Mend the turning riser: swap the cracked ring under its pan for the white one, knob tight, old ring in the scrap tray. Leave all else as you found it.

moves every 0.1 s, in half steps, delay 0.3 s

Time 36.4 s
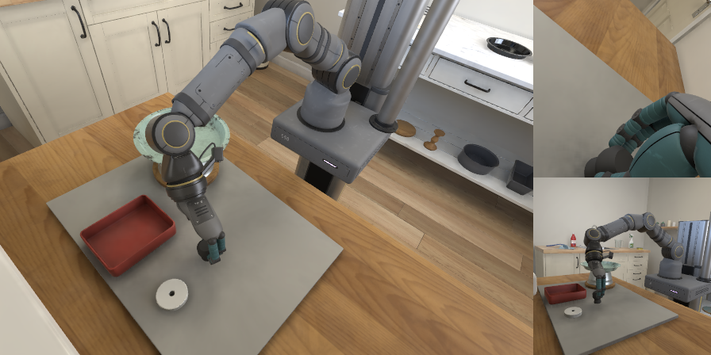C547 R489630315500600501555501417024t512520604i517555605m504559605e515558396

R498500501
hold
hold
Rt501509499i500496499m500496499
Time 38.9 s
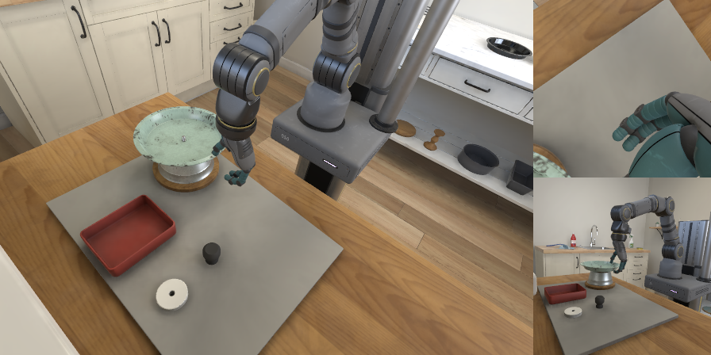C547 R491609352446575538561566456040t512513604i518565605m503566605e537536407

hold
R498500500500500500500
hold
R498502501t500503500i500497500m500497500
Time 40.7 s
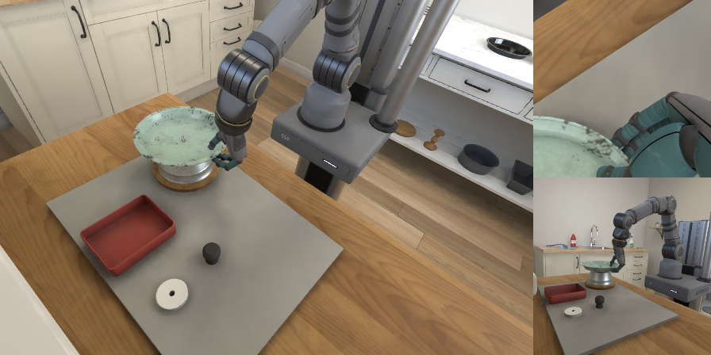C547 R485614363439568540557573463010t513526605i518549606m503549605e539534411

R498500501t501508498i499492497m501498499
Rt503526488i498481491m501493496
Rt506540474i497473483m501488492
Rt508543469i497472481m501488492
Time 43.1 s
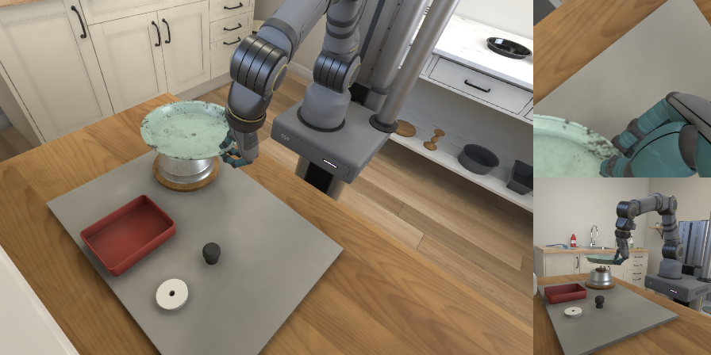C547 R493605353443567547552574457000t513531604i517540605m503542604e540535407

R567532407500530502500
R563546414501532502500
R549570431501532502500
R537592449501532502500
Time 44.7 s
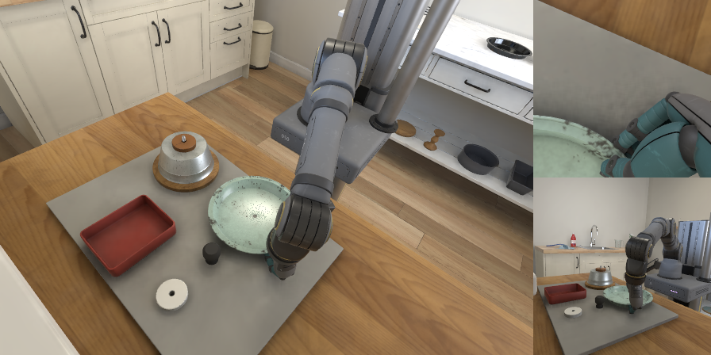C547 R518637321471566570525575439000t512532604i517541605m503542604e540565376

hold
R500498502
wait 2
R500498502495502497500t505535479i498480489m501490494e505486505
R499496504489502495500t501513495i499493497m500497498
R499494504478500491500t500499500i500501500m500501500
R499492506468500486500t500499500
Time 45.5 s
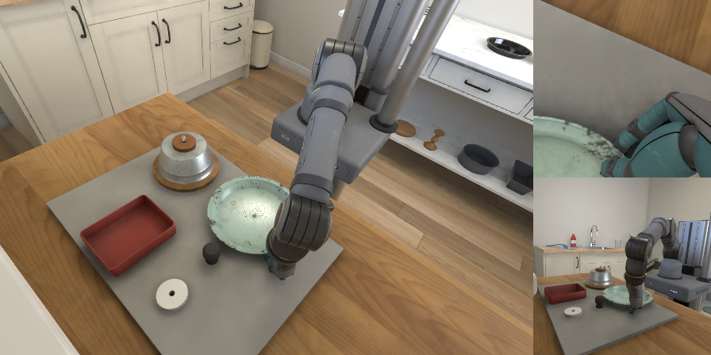C547 R518637321471566570525575439000t512532604i517541605m503542604e540565376

R497488505460500485500t500499499i500501499m500502500
R499484504460500485500t500498499i500501499m500503500
R502474492472500489500t500495500i500507500m500507501
R504460484483502494500t500490501i500515500m500512501
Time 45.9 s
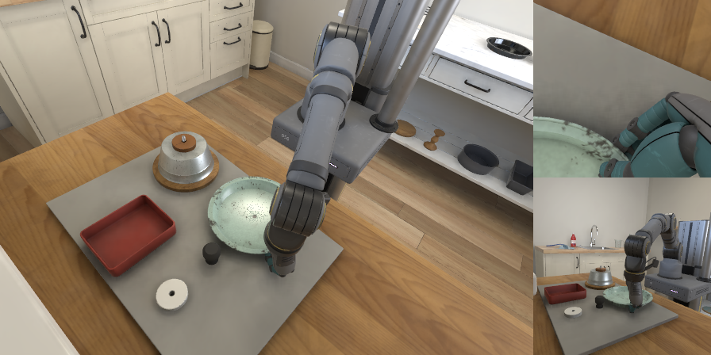C547 R518637321475575562528566431001t512529604i517543605m503543604e539558380

R493438494489510495500t500487501i500522499m500516501
R476422517487522495500t500484500i500521499m500517500
R449428550483532494500t500483500i500517500m500519500
R427444573481538495500t500482500i500515501m500519500
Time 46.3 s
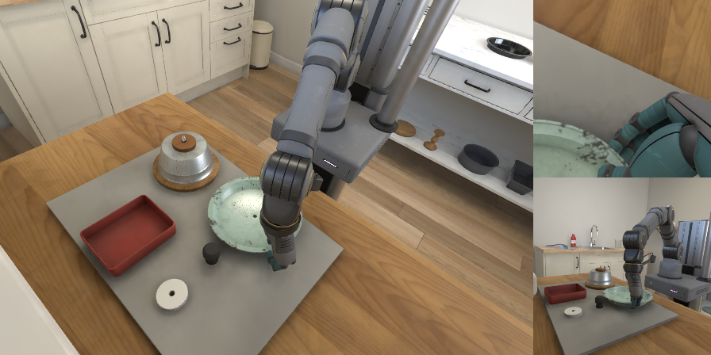C547 R519633319481587546532550420013t512524604i518550605m503550605e537550387

R416462589479540495500t500483500i500512501m500518500
R410472596478540497500i500510500
R409478600478540499500t501495500
R408480602477540501500
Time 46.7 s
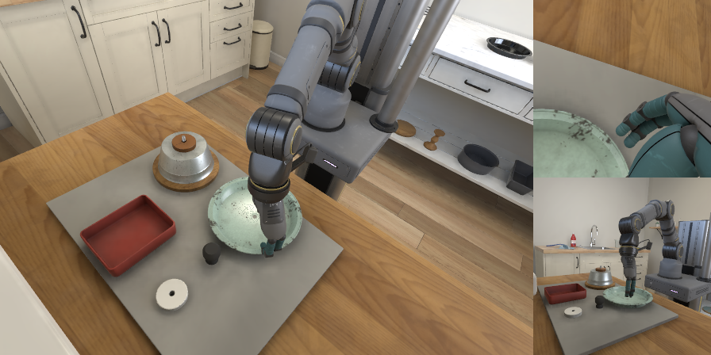C547 R512622325491591540520541411056t512505605i518575605m503573605e536542397

R408480602477540501500
R408480602477540503500
R408480602477540503500
R411480600478542505500
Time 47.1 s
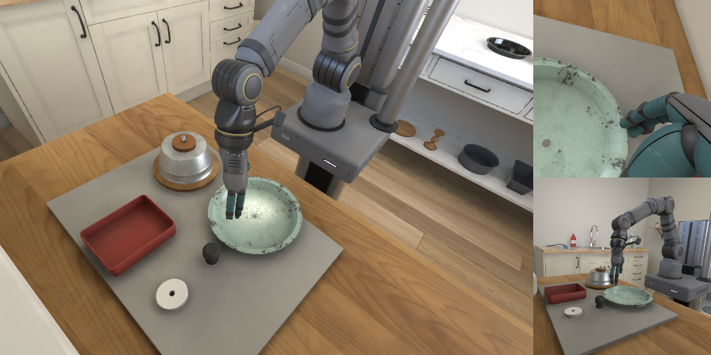C547 R496617342500596528497528404078t513494605i518584605m503584605e537534412

R411482600480540508500
R416482595480538508500
R428486582484532509500
R445488561488526506500
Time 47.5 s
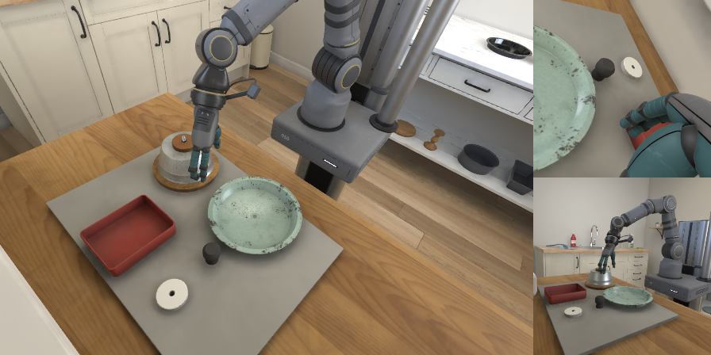C547 R480614359504599513473513405078t513494605i518585605m503585605e539530422

R467494535493516504500
hold
hold
hold
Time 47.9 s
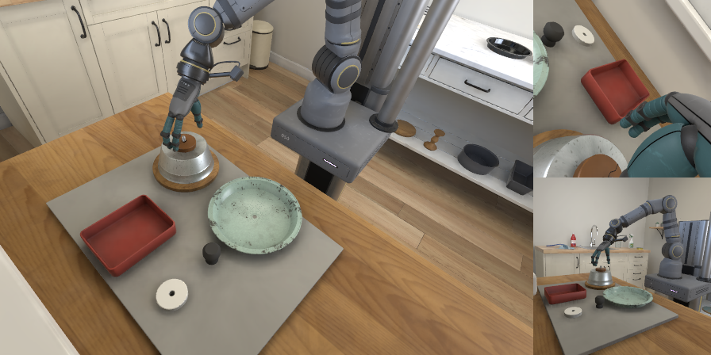C547 R467611373501600501454502411078t513494605i518585605m503585605e540529426

hold
hold
hold
R500500498
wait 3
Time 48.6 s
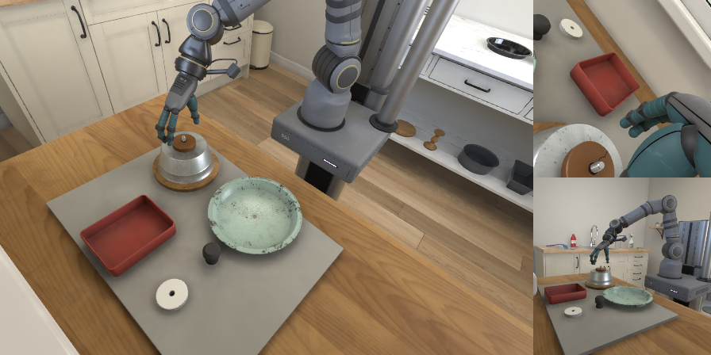C547 R465611375500600500451500413078t513494605i518585605m503585605e540529427

R500518500t500502500i500496500m500497500
R500534500t500504500i500494500m500495500
R500544502t500504500i500494500m500495500
R498540501t500504500i500494500m500495500
R498526501t499504500i500494500m500495500
Rt499504500i500494500m500495500
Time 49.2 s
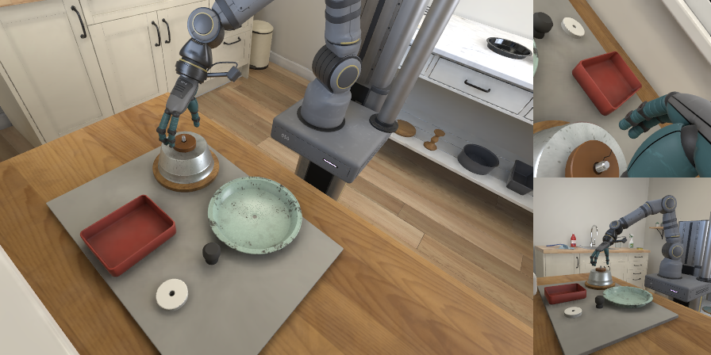C547 R466614375500600500451500413072t513496605i518581605m503582605e539529426

Ri500494500m500495500
Rt500503499i500494500m500495500
Rt500503499i500495500m500495500
Rt500504500i500495500m500495500
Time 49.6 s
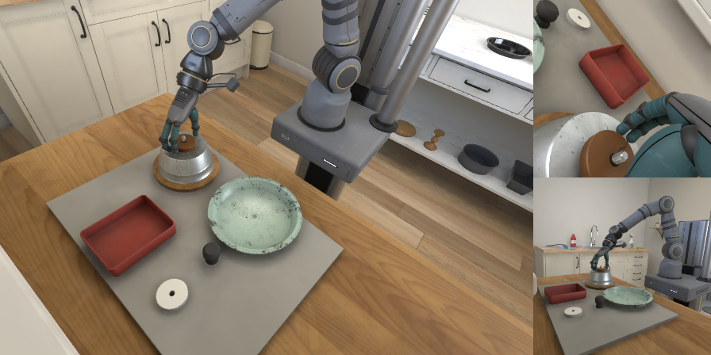C547 R465619375500600500451500413060t513501605i517573605m503576605e537530426

Rt500506500i500501500m500495500
Rt500506500i500501500m500495500
Rt500501500i500499500m501500500
Rt500507500i500494500m500498500
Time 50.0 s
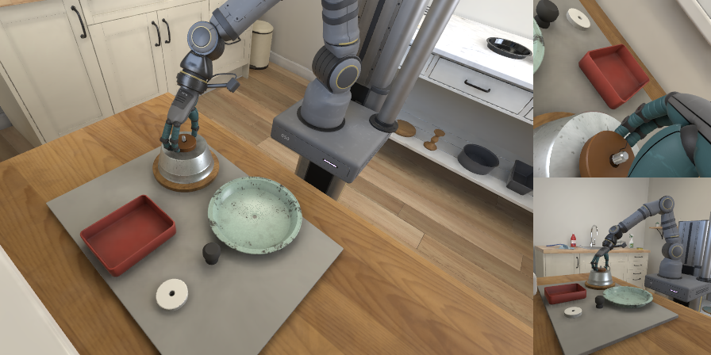C547 R465619375500600500451500413051t512505604i518568605m503570605e537530426

Rt501514499i500490499m500495499
Rt501519498i500488498m500493498
hold
Rt501519498i499487499m500492499
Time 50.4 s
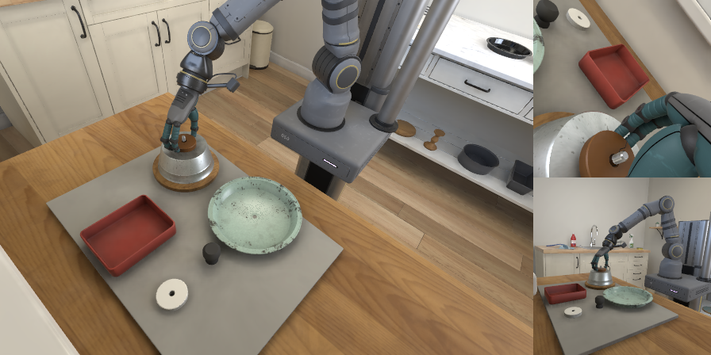C547 R465619375500600500451500413048t512508604i518568605m503569605e537530426

Rm500493499
R500496500
R500480500
R500462500
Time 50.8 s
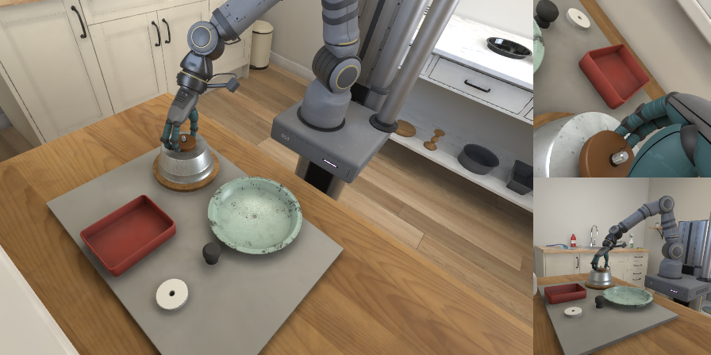C547 R465619375500600500451500413046t512509605i518567605m503568605e537530426

R499448498
R498444491
R489446469
R481458442
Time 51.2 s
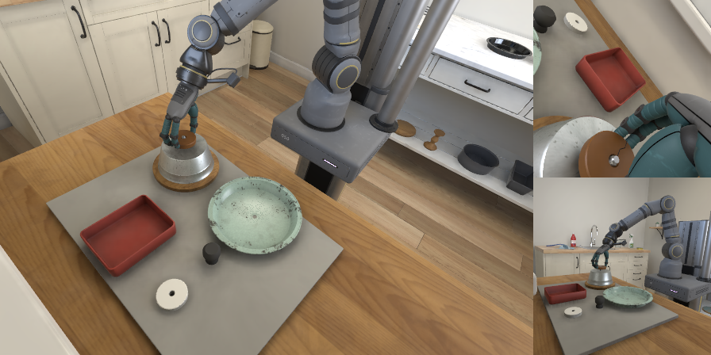C547 R466615375500600500451500413046t512509605i517567606m503568605e538530426

R471488415
R466520398
R464542391
R464552389500500500500
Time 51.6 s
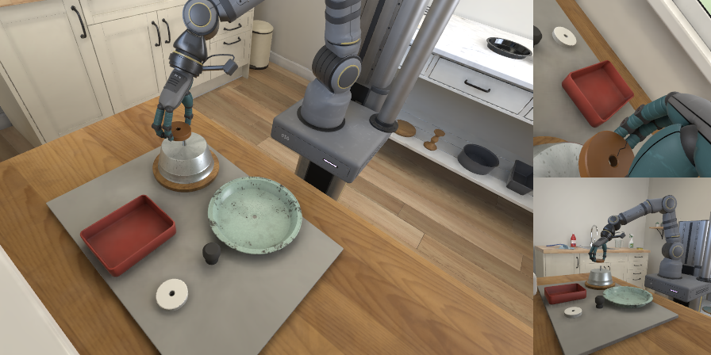C547 R464606369500600500451500413046t512509605i517567606m503568605e540529426

R464554391
R464556391
R464554391
R465554395
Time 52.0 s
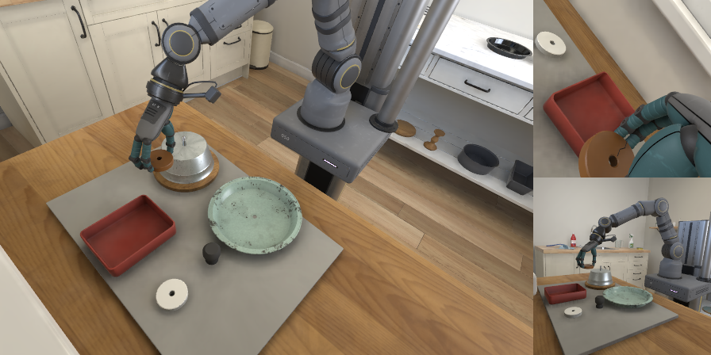C547 R458613350501600501451501413046t512509605i517567606m503568605e529535416

R471546411
R479536433
R486520462
R494508482
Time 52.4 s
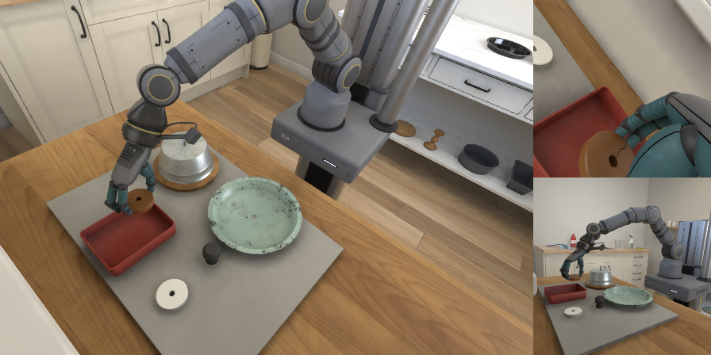C547 R452623331501600501451501413046t512509605i517567606m503568605e520547403

hold
hold
hold
hold
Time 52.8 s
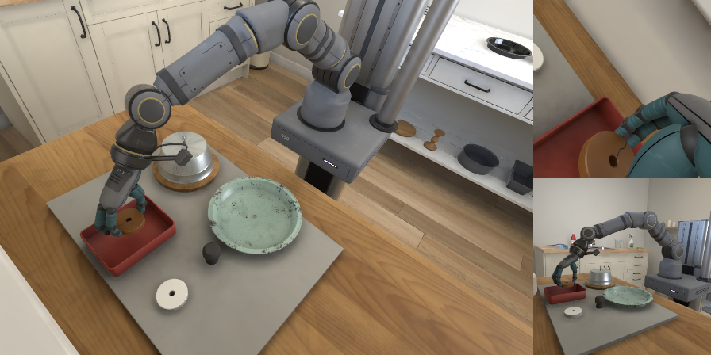C547 R450626324500600501451501413046t512509605i517567606m503568605e517555397

hold
R497498503
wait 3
R498522500
R496542499
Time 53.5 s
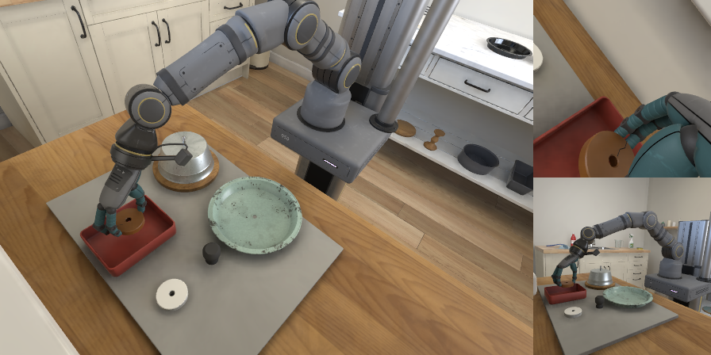C547 R449626325500600500451500413046t512509605i517567606m503568605e516555397

R496552499
R496546499
R500536500
R500526500
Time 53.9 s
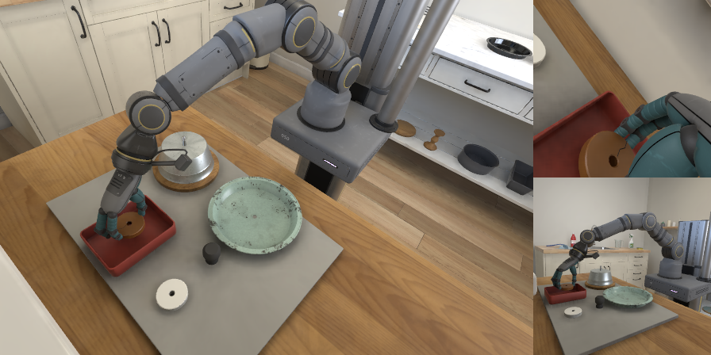C547 R449631324500600500451500413046t512509605i517567606m503568605e516556396

R500516502
hold
hold
hold
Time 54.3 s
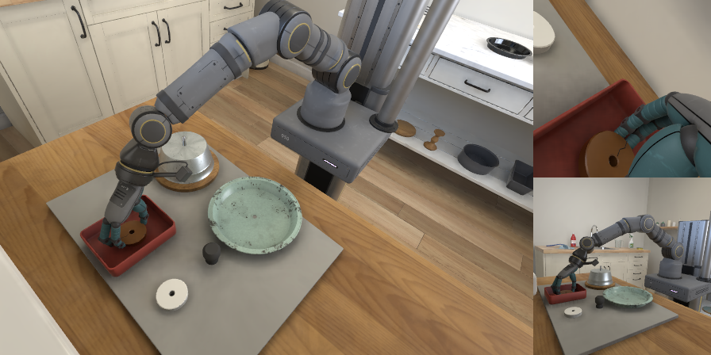C547 R449637324500600500451500413046t512509605i517567606m503568605e514559396

R500498500t500514498i500490498m501495499
Rt500505500i500497500m500498500
R500496500t500499500i500501500m500501500
R500492500t500499500i500502500
R500474502t500499500i500502500m500502500
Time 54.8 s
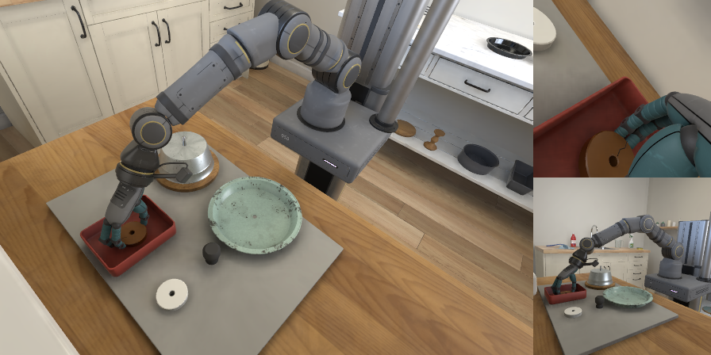C547 R449637324500600500451500413046t512509605i518567606m503568605e513560396

R500452500t500498500i500502500m500503500
R503432497500496500500t500495500i500506500m500506500
R511428488500492500500t501491500i500511500m500511500
R533448463500480500500t501493500
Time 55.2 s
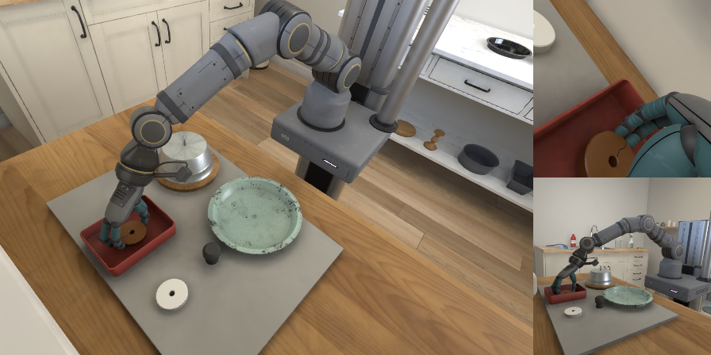C547 R449636324500600500451500413050t512506605i518569606m503569605e514559396

R558474436500470500500
R575500415500462500500t500499500
R581512408500460500500
R581522410500460500500
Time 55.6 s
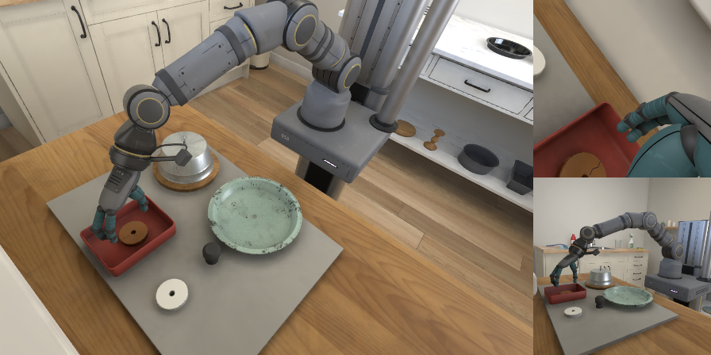C547 R451625322500600500455500411068t513499605i518579606m503579605e516556397

R575526417500462500500
R558530436498468500500
R541530456499476498500
R520520478
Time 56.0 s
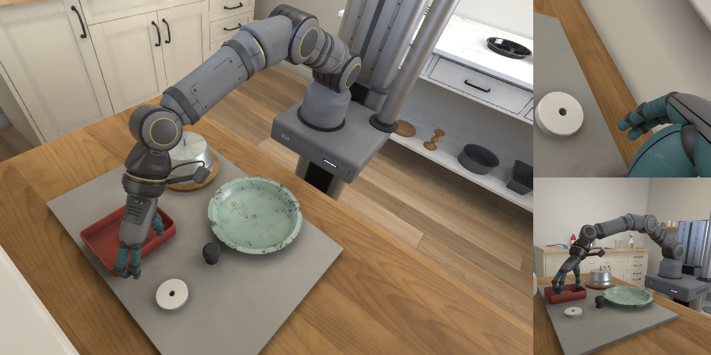C547 R465626307500600501477500403070t513498605i518581606m503581605e517561391

hold
hold
R500500500
hold
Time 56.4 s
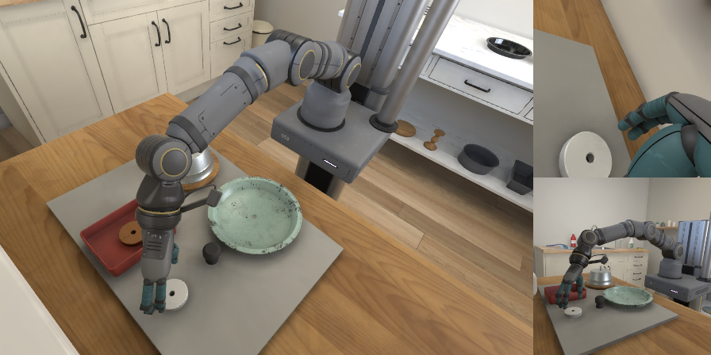C547 R473631298500600500493500400070t513498605i518581606m503581605e517569386

R500502500t500502500i500499500m501497500
R504516499t500504500i500497500m501495500
R507530497t500504500
R509538498t500504500i500497500m500495500
R504534499t500504500i500497500m500495500
